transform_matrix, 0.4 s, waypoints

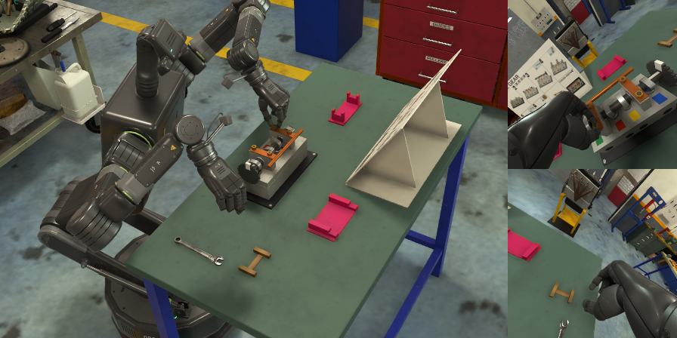R 424 -368 1052, 0 0 -100, 87 -49 0, 10, tips 15 29 125, 15 65 126, 6 44 74, -10 40 66, -21 39 59. L 435 37 990, 0 1 -100, -93 37 0, 1, tips 15 -35 123, 16 -58 125, 6 -45 63, -10 -41 57, -22 -42 51. Camera 797 -1372 2119, -22 71 -67, 97 23 -7
right matrix: 0.491 0.871 -0.002 0.424 0.871 -0.491 0.002 -0.368 0.001 -0.003 -1.000 1.052; gripper: 0.010; thumb: 0.015 0.029 0.125; index: 0.015 0.065 0.126; middle: 0.006 0.044 0.074; ring: -0.010 0.040 0.066; little: -0.021 0.039 0.059
left matrix: -0.372 -0.928 0.001 0.435 -0.928 0.372 0.005 0.037 -0.006 0.001 -1.000 0.990; gripper: 0.001; thumb: 0.015 -0.035 0.123; index: 0.016 -0.058 0.125; middle: 0.006 -0.045 0.063; ring: -0.010 -0.041 0.057; little: -0.022 -0.042 0.051

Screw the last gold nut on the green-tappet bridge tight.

right matrix: 0.492 0.871 -0.002 0.424 0.871 -0.492 0.002 -0.368 0.001 -0.002 -1.000 1.052; thumb: 0.015 0.028 0.124; index: 0.015 0.065 0.125; ring: -0.010 0.040 0.065; little: -0.021 0.040 0.059
left matrix: -0.940 -0.341 -0.002 0.434 -0.341 0.940 0.006 0.037 0.000 0.007 -1.000 0.991; gripper: 0.000; thumb: 0.016 -0.046 0.120; index: 0.018 -0.046 0.120; middle: 0.006 -0.045 0.062; ring: -0.010 -0.042 0.057; little: -0.021 -0.042 0.051
